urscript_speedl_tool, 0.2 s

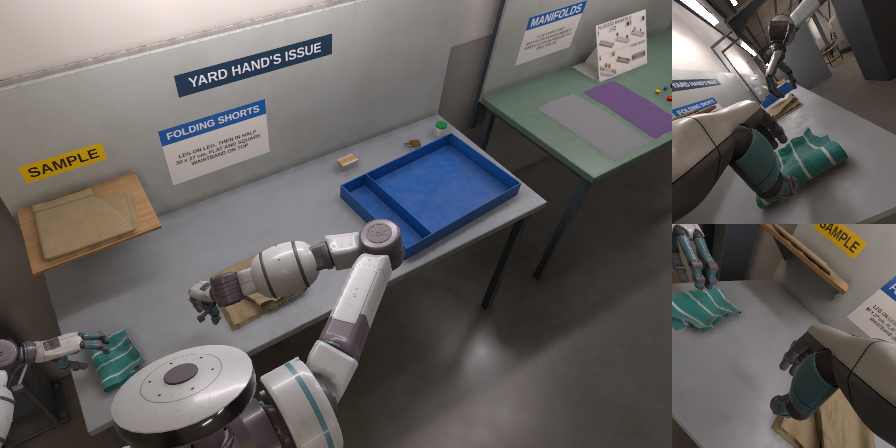R -375 1385 896, -1 100 1, -73 -1 68, 49, tips 21 23 153, 30 93 155, 6 93 155. L -712 1435 766, 35 91 22, -77 41 -49, 62, tips 21 -17 153, 30 -99 155, 6 -99 155. Base. Camera 2328, 2 73 68, 100 -2 0

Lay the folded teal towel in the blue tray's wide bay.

speedl(in_tool([0.000, 0.000, 0.000, 0.00, 0.00, 0.00]), a=5) # right
rq_move(149) # right
set_thumb([0.000, 0.000, 0.000]) # right
set_index([0.000, 0.000, 0.000]) # right
set_middle([0.000, 0.000, 0.000]) # right
speedl(in_tool([0.002, 0.026, 0.045, 0.15, 0.00, 0.00]), a=5) # left
rq_move(118) # left
set_thumb([0.000, 0.000, 0.000]) # left
set_index([0.000, 0.000, 0.000]) # left
set_middle([0.000, 0.000, 0.000]) # left
set_base([0.000, 0.000, 0.00])
